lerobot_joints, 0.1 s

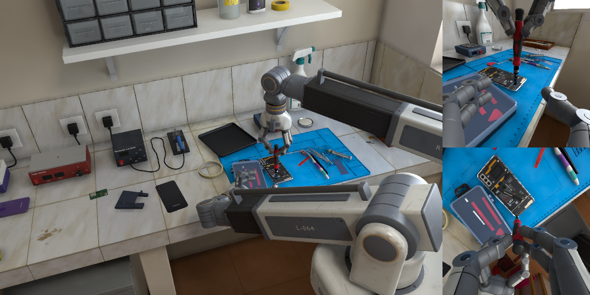R joints -35 93 211 0 -94 162, 570 186 145, 0 -1 -100, -60 -80 1, 6, tips 0 -13 145, 12 12 146, -12 9 146. L joints 38 62 85 76 -89 -28, 530 244 66, 52 -83 -22, -85 -53 0, 69, tips 0 44 145, 12 -42 147, -12 -43 147. Torso joints 663. Camera -360 583 896, 79 -19 -59, -28 -96 -7
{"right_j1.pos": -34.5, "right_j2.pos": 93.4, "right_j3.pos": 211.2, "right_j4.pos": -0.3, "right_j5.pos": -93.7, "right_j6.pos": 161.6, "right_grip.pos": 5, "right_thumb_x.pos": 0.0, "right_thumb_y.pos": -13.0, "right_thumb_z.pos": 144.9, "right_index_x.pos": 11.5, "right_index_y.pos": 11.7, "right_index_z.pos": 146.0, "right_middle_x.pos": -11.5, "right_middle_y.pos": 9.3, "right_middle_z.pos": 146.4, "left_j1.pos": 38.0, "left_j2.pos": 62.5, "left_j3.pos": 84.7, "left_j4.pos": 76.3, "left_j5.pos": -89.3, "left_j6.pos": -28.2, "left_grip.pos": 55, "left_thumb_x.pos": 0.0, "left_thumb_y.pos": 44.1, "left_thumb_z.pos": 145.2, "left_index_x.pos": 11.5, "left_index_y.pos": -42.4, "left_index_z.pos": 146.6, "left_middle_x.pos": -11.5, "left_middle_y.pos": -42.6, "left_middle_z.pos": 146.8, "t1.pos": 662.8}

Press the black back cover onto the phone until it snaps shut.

{"right_j1.pos": -34.5, "right_j2.pos": 93.6, "right_j3.pos": 208.5, "right_j4.pos": -0.4, "right_j5.pos": -93.7, "right_j6.pos": 138.6, "right_grip.pos": 0, "right_thumb_x.pos": 0.0, "right_thumb_y.pos": -7.8, "right_thumb_z.pos": 143.7, "right_index_x.pos": 11.5, "right_index_y.pos": 6.4, "right_index_z.pos": 144.7, "right_middle_x.pos": -11.5, "right_middle_y.pos": 6.4, "right_middle_z.pos": 145.4, "left_j1.pos": 38.0, "left_j2.pos": 62.5, "left_j3.pos": 84.7, "left_j4.pos": 76.3, "left_j5.pos": -89.3, "left_j6.pos": -28.2, "left_grip.pos": 55, "left_thumb_x.pos": 0.0, "left_thumb_y.pos": 44.3, "left_thumb_z.pos": 145.2, "left_index_x.pos": 11.5, "left_index_y.pos": -42.8, "left_index_z.pos": 146.6, "left_middle_x.pos": -11.5, "left_middle_y.pos": -42.5, "left_middle_z.pos": 146.7, "t1.pos": 662.9}
